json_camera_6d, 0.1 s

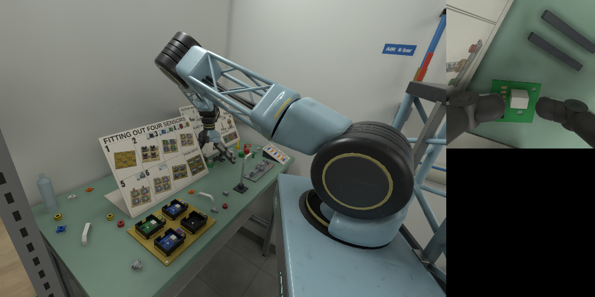R -67 65 1165, 1 94 35, 99 3 -12, 29, tips 0 -27 158, 30 122 159, 0 25 160, -30 125 157. Base. Camera 584, 8 -90 -43
{"arm": {"position": [-0.067, 0.065, 1.165], "rotation": [0.125, -0.350, 0.928, 0.992, 0.032, -0.122], "gripper": 0.029, "thumb": [0.000, -0.027, 0.158], "index": [0.030, 0.122, 0.159], "middle": [0.000, 0.025, 0.160], "ring": [-0.030, 0.125, 0.157]}, "base": [0.000, 0.000, 0.000]}

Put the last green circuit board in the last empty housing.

{"arm": {"position": [-0.067, 0.065, 1.164], "rotation": [0.125, -0.350, 0.928, 0.992, 0.032, -0.122], "gripper": 0.020, "thumb": [0.000, -0.022, 0.158], "index": [0.030, 0.125, 0.156], "middle": [0.000, 0.020, 0.160], "ring": [-0.030, 0.125, 0.157]}, "base": [0.000, 0.000, 0.000]}
